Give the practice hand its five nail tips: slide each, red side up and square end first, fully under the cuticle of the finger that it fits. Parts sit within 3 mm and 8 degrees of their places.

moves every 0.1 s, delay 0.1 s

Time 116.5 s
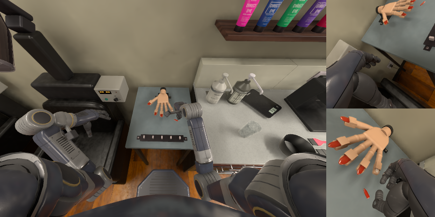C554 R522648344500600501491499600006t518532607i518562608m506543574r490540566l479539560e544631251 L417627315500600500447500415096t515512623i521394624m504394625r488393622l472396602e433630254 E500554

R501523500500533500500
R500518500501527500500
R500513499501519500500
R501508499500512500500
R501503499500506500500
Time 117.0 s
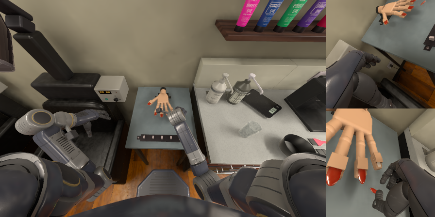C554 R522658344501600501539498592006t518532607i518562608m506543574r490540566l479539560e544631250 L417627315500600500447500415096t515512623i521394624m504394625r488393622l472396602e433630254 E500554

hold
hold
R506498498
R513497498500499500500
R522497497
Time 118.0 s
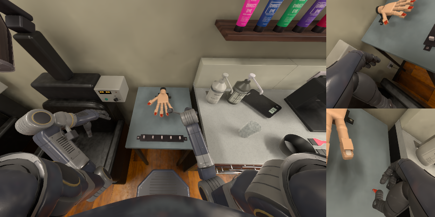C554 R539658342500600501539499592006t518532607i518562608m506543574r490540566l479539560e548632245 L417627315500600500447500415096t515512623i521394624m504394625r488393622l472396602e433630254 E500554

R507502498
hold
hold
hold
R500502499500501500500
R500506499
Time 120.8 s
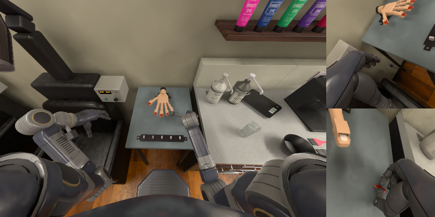C554 R540664342500600500542499591000t518535606i519556608m506544568r490540560l479540555e549632243 L417627315500600500447500415096t515512623i521394624m504394625r488393622l472396602e433630254 E500554

R501489499m500500497r500501497l500501498
R501492499
R500495500i501495497m500500497l500501498
Rm500501498r499501499
R501499499
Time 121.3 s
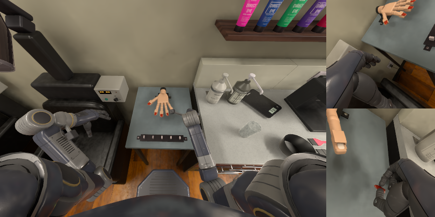C554 R540660342500600501541499591000t517535606i519556608m506544565r491541557l479541552e549632244 L417627315500600500447500415096t515512623i521394624m504394625r488393622l472396602e433630254 E500554

hold
Rm500501499r500501499l500501500
hold
hold
R501500499
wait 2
R500498499501496500500
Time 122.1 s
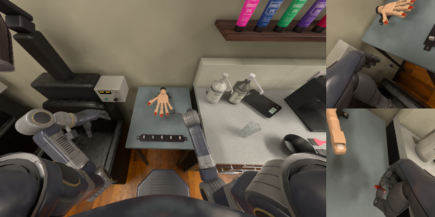C554 R540660342500600501541499591000t517535606i519556608m506545562r490542556l478542551e549632244 L417627315500600500447500415096t515512623i521394624m504394625r488393622l472396602e433630254 E500554

R499496499501490500500
R498493499501483500500
R497491499501476501500
R495490498501470502500
R492489498501467502500
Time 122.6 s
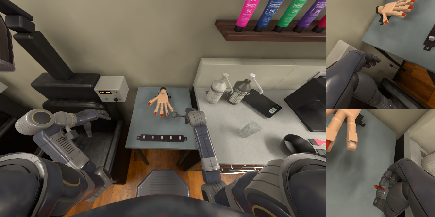C554 R539657342499600502512498599000t517535606i519556608m506545562r490542556l478542551e550632242 L417627315500600500447500415096t515512623i521394624m504394625r488393622l472396602e433630254 E500554

R491489499502466501500
R490490499502465501500
R489491499501465502500
R488491499500465502500e485498528
R488493500500465502500e484496533
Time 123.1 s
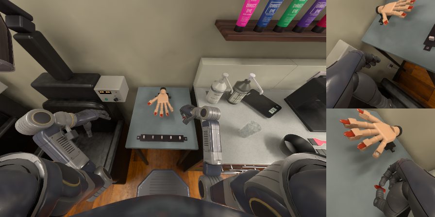C554 R532651341494600501445496583000t517535606i519556608m506545562r490542556l478542551e545631251 L417627315500600500447500415096t515512623i521394624m504394625r488393622l472396602e433630254 E500554

R487494500500465502500
R488494501500465502500
R487494501500465502500
R487495502499466502500
R487496503499466501500
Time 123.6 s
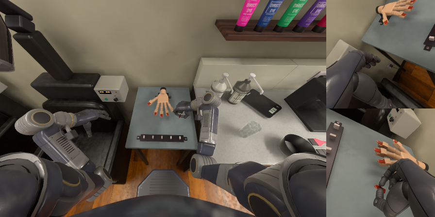C554 R525648342491600497408493537000t517535606i519556608m506545562r490542556l478542551e541628266 L417626315500600500447500415096t515512623i521394624m504394625r488393622l472396602e433630254 E500554

R487497505499465501500
R488499506498466501500
R490500506498469501500
R492500506499473501500
R495500505500481501500
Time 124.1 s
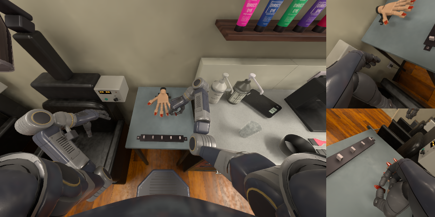C554 R519647345494599489403491476000t517535606i519556608m506545562r490542556l478542551e541618286 L417626315500600500447500415096t515512623i521394624m504394625r488393622l472396602e433630254 E500554

R498501503500488501500
R499501500500494500500
hold
hold
hold
hold
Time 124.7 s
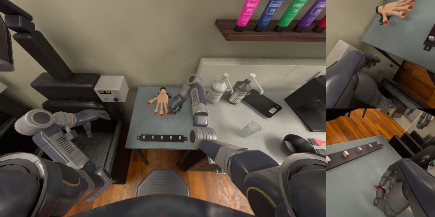C554 R518648346495599488408491461000t517535606i519556608m506545562r490542556l478542551e542613293 L417626315500600500447500415096t515512623i521394624m504394625r488393622l472396602e433630254 E500554

R500499500
R500499501499500501500
R499499502499500502500
R498500504
R498500505500501501500
R499500504
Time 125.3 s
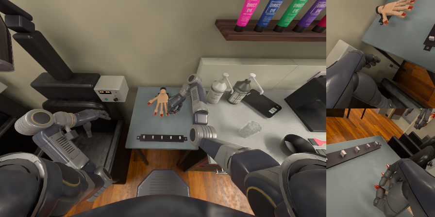C554 R517648348493599487408489462000t517535606i519556608m506545562r490542556l478542551e542611294 L417626315500600500447500415096t515512623i521394624m504394625r488393622l472396602e433630254 E500554

R499500503
hold
R500500500
hold
hold
hold
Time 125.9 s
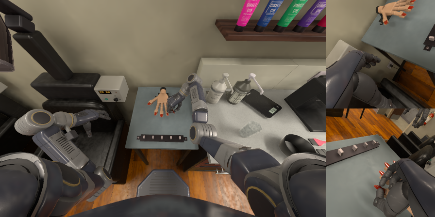C554 R516648350493599487408488462000t517535606i519556608m506545562r490542556l478542551e542610296 L417626315500600500447500415096t515512623i521394624m504394625r488393622l472396602e433630254 E500554

Rt501505498i501495496r500501500
R501500499
R500500500
R500500502
R499500502
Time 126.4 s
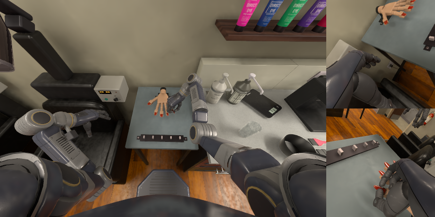C554 R516648350493599486408488462001t518534607i519555606m506545562r490543556l478542551e542610296 L417626315500600500447500415096t515512623i521394624m504394625r488393622l472396602e433630254 E500554

R499500503501501499500
Rt501506497i501496499
R500499502
hold
hold
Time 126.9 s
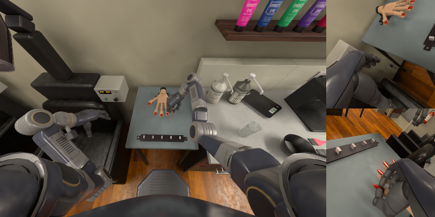C554 R515648352494599487408489463000t519536607i519555607m506545562r490543556l478542551e542609297 L417626315500600500447500415096t515512623i521394624m504394625r488393622l472396602e433630254 E500554

Rt499503498i500496498m500499501
Rm500499502r500499501l501499501
hold
R501500499t499504498i501495497m500501500r499500500
R501500498l500500499
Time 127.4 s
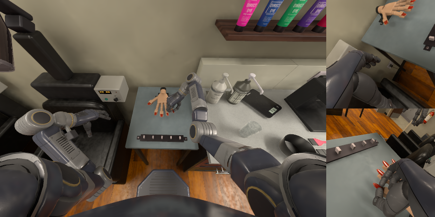C554 R516648352494599487408489463000t519536606i519555608m506544564r490542557l479541552e542609297 L417626315500600500447500415096t515512623i521394624m504394625r488393622l472396602e433630254 E500554

R502499497500498501500
R502499497500497501500
R501499497501496500500
R500499497501495500500t500503499i501496498
R500499498501496500500m500499501r500500501l500500501
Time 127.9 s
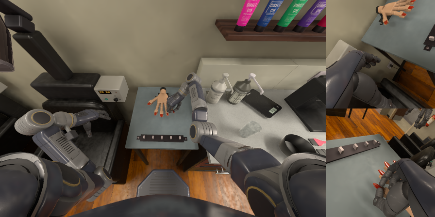C554 R516648351494599488410489458000t519536606i519555607m506545563r489543557l478541551e542609297 L417626315500600500447500415096t515512623i521394624m504394625r488393622l472396602e433630254 E500554

hold
hold
Rm500500502r500499501l501500501
R500500498
R500500499501500500500
R499500500
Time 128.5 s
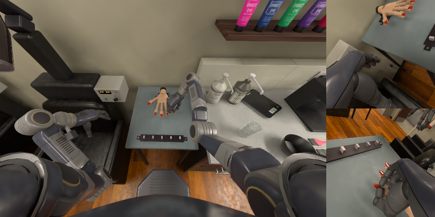C554 R516648351494599488411490456000t519535607i519555607m506544566r490542558l478541553e542609297 L417626315500600500447500415096t515512623i521394624m504394625r488393622l472396602e433630254 E500554

R499500501
R499500501
R500500501
R500500501
hold
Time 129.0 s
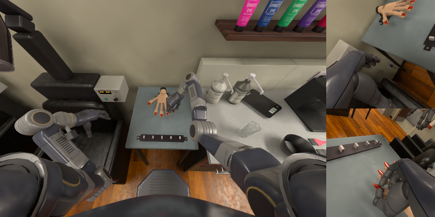C554 R515648352494599489411490456000t519535607i519555607m506544566r490542558l478541553e541608298 L417626315500600500447500415096t515512623i521394624m504394625r488393622l472396602e433630254 E500554

hold
Rl501499501
Rm500500501r500500501
hold
Rt499504498m500499502r500500501l500500501
R500500500501500500500r500500501
R500500500501500499500
R500500501
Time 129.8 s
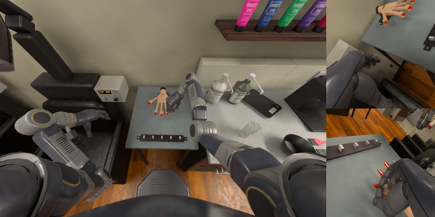C554 R515648352495599490411491456000t519535607i519555607m506543568r490542560l478540554e541608298 L417626315500600500447500415096t515512623i521394624m504394625r488393622l472396602e433630254 E500554

hold
hold
R501500499
hold
hold
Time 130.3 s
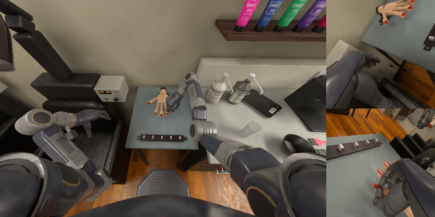C554 R515648352495599490411491456000t519536607i519555608m506543568r490542560l478540554e541608298 L417626315500600500447500415096t515512623i521394624m504394625r488393622l472396602e433630254 E500554

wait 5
Rl501500501
Rt499502499i500498499
Rt500499500i500501500l500500499
Rt500498500i500502500l500500499
Rt500497500i500503500
Rt500497500
hold
R500499498i499503501
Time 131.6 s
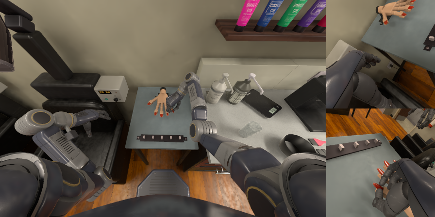C554 R515649352495599490411491456002t519533606i519557607m506543568r490542560l478540554e541608298 L417626315500600500447500415096t515512623i521394624m504394625r488393622l472396602e433630254 E500554

hold
R500500499t500501500
R500500500
hold
R500501499
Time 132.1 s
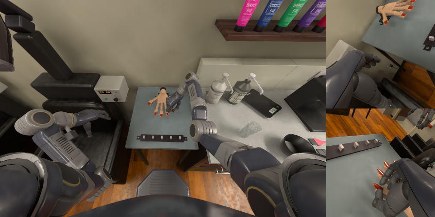C554 R515648352495599490411491456003t519533606i519559607m506543568r490542560l478540554e541608298 L417626315500600500447500415096t515512623i521394624m504394625r488393622l472396602e433630254 E500554

R501501497500500499500
R502501495501499499500
R503501493501497499500i500502501
R503501491500496498500
R503500491500496498500
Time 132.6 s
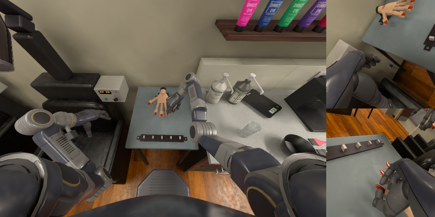C554 R516649350497599490412492453003t519534606i518560608m506543568r490542560l478540554e542609297 L417626315500600500447500415096t515512623i521394624m504394625r488393622l472396602e433630254 E500554

R503499494501497499500m500500503r500500502l500500502
R502499496t499500500m500500504l500500503
R502500497500499500500m500500505
Rr500500502
Rr500500502l501500502
